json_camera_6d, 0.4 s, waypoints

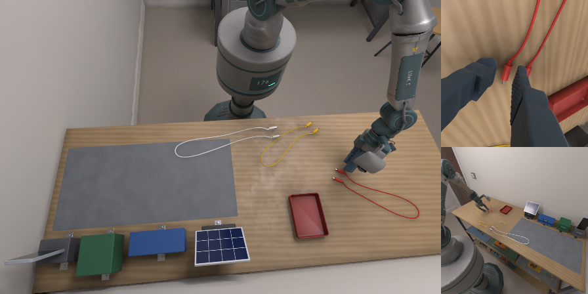R 486 78 867, -22 71 66, -37 57 -73, 24. Base. Camera 852, 4 -40 -91
{"arm": {"position": [0.486, 0.078, 0.867], "rotation": [0.901, 0.411, -0.137, -0.371, 0.568, -0.735], "gripper": 0.024}, "base": [0.000, 0.000, 0.000]}

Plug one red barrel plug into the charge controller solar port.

{"arm": {"position": [0.484, 0.090, 0.873], "rotation": [0.903, 0.407, -0.139, -0.367, 0.559, -0.744], "gripper": 0.014}, "base": [0.000, 0.000, 0.000]}
